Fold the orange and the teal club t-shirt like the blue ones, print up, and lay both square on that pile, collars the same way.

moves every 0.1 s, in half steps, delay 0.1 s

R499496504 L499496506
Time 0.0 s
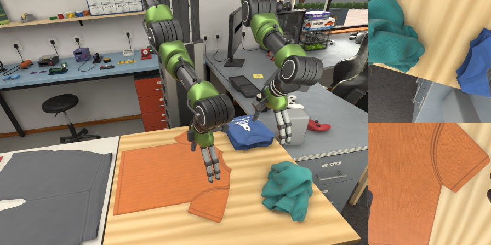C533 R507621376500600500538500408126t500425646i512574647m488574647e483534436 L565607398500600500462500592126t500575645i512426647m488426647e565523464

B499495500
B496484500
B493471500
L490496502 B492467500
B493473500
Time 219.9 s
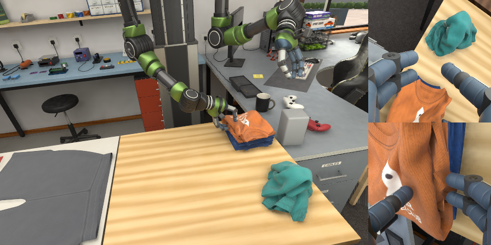C533 R543635452554583512419555481036t500473645i512526646m488526646e446555495 L590570426517584449417484446025t500522646i512479647m488479646e542556525

R503454485 L489432463488502494500
R508450480 L490436467488502494500
R511452477 L491444471491500496500
R521464475 L492452475491500496500
R533476474 L494460481
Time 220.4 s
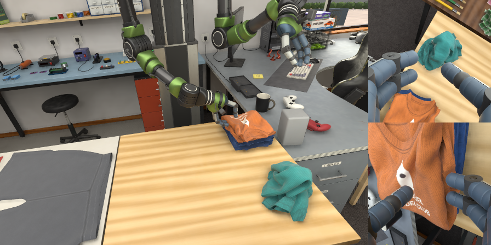C533 R543627448554583512419555481036t500473645i512526646m488526646e445555496 L589556418520579442416484449025t500522646i512479647m488479646e547556520

R547486475 L495474489495502497500
R552492476
R547496481 L498494500
R536500486
R521510493
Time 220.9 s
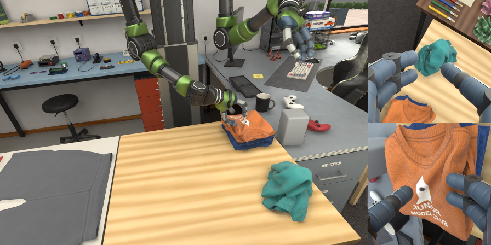C533 R552624443554583512419555481036t500473645i512526646m488526646e451554490 L588551415521577440415484450025t500522646i512479647m488479646e548556518

R512520497
R506532499
R504540499
R502544500
R500538500
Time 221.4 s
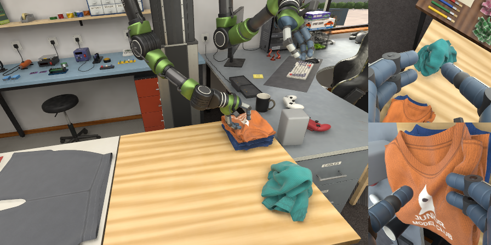C533 R555629442554583512419555481036t500473645i512526646m488526646e456552485 L588551415521577440415484450025t500522646i512479647m488479646e548556518

R499512502
R499480502
R500456508
R503448512
R510458518
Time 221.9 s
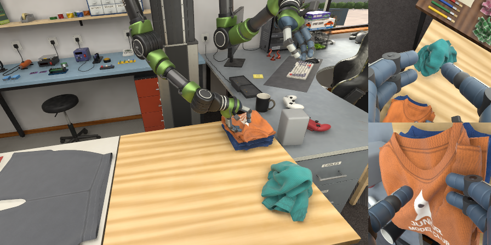C533 R556630442554584512419555481036t500473645i512526646m488526646e457551485 L588551415521577440415484450025t500522646i512479647m488479646e548556518

R520472524
R537484537
R549490544
R542494538
R524496523
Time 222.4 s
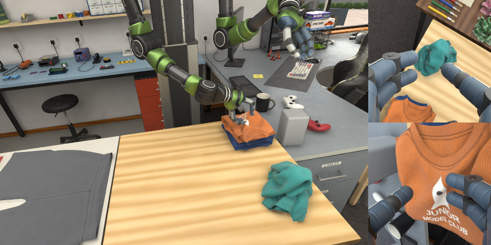C533 R561625447554584512419555481036t500473645i512526646m488526646e456552488 L588551415521577440415484450025t500522646i512479647m488479646e548556518

hold
hold
hold
hold
R519498518
